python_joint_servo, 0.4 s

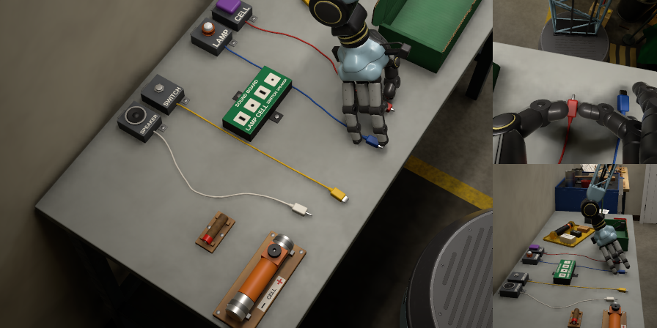R joints 18 45 12 117 -10 50 -87, 485 -61 27, -50 8 -86, 6 100 6, 12, tips 0 -21 159, 30 95 176, 0 15 161, -30 94 176. Torso joints 517. Camera 338 886 1456, 22 -43 -88, -91 -41 -3
arm.servo_j([0.320, 0.780, 0.208, 2.039, -0.166, 0.877, -1.517])
arm.gripper.move(0.012)
arm.move_thumb(0.000, -0.021, 0.159)
arm.move_index(0.030, 0.095, 0.176)
arm.move_middle(0.000, 0.015, 0.161)
arm.move_ring(-0.030, 0.094, 0.176)
torso.move(0.517)

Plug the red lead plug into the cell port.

arm.servo_j([0.319, 0.780, 0.207, 2.039, -0.167, 0.878, -1.515])
arm.gripper.move(0.028)
arm.move_thumb(0.000, -0.027, 0.158)
arm.move_index(0.030, 0.117, 0.164)
arm.move_middle(0.000, 0.025, 0.161)
arm.move_ring(-0.030, 0.118, 0.162)
